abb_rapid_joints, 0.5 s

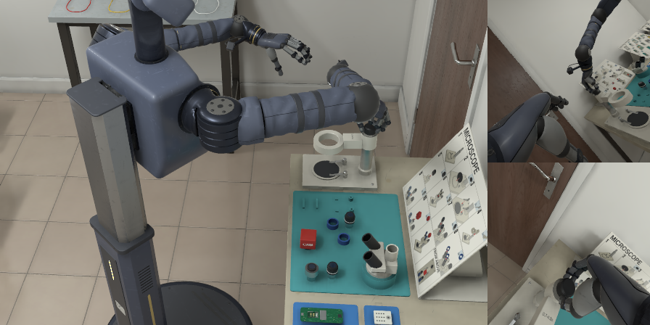R joints 91 31 -115 86 54 -74 110, 634 -219 969, 1 0 -100, 74 -67 0, 28, tips 14 25 124, 23 68 125, 6 68 125, -10 43 56, -22 42 51. L joints 49 36 -49 70 129 -52 -82, 629 108 1030, 22 -61 -76, -20 74 -65, 96, tips 15 12 123, 21 -106 124, 4 -106 125, -13 -107 122, -28 -104 102. Torso joints 793. Base. Camera -678 -1184 2255, 48 57 -66, 75 -66 -3
T_ROB_R: MoveAbsJ [90.8,30.8,-114.5,85.6,54.2,-74.3,109.7], vmax, fine, tool0;
T_ROB_R: g_MoveTo 28.3;
T_ROB_R: Set_thumb [13.6,24.7,123.9];
T_ROB_R: Set_index [23.3,68.2,125.0];
T_ROB_R: Set_middle [6.1,67.7,124.6];
T_ROB_R: Set_ring [-10.4,42.8,56.1];
T_ROB_R: Set_little [-21.9,41.7,51.0];
T_ROB_L: MoveAbsJ [48.7,36.1,-48.7,70.0,128.6,-52.1,-81.8], vmax, fine, tool0;
T_ROB_L: g_MoveTo 96.0;
T_ROB_L: Set_thumb [15.1,12.0,123.1];
T_ROB_L: Set_index [21.1,-105.7,124.2];
T_ROB_L: Set_middle [4.0,-106.2,125.3];
T_ROB_L: Set_ring [-12.5,-106.9,121.5];
T_ROB_L: Set_little [-28.1,-104.4,102.2];
Set_torso [792.6];
Set_base [0.0,0.0,0.0];

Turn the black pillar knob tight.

T_ROB_R: MoveAbsJ [84.2,14.2,-105.4,53.9,70.9,-101.2,138.9], vmax, fine, tool0;
T_ROB_R: g_MoveTo 13.1;
T_ROB_R: Set_thumb [19.1,47.4,117.3];
T_ROB_R: Set_index [22.3,56.7,122.0];
T_ROB_R: Set_middle [6.1,60.2,121.6];
T_ROB_R: Set_ring [-10.8,43.7,56.1];
T_ROB_R: Set_little [-21.5,41.7,51.0];
T_ROB_L: MoveAbsJ [48.8,36.2,-48.7,70.2,128.5,-52.1,-81.6], vmax, fine, tool0;
Set_torso [791.7];
